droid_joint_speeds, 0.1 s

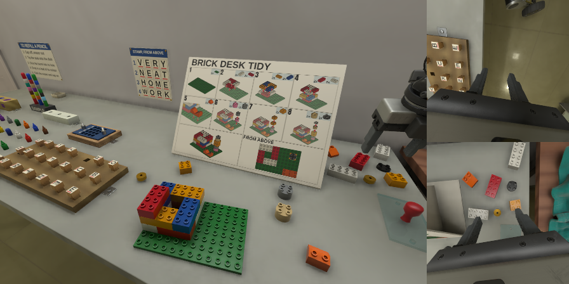R joints 102 65 -85 92 -98 94 40, 504 -396 103, 29 -13 -95, -25 -97 5, 73. L joints 128 81 -104 112 -75 110 -86, 340 380 122, 0 0 -100, -87 50 0, 44. Torso joints 217. Base. Head 0 30. Camera 130 0 335, 87 0 -50, 0 -100 0

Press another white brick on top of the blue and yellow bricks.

[-0.18, -0.40, -0.05, -1.15, -0.40, -0.41, 0.15, 0.33, 0.00, 0.00, 0.00, 0.00, 0.00, 0.00, 0.00, 0.60, 0.000, 0.000, 0.000, 0.00, 0.00, 0.00]
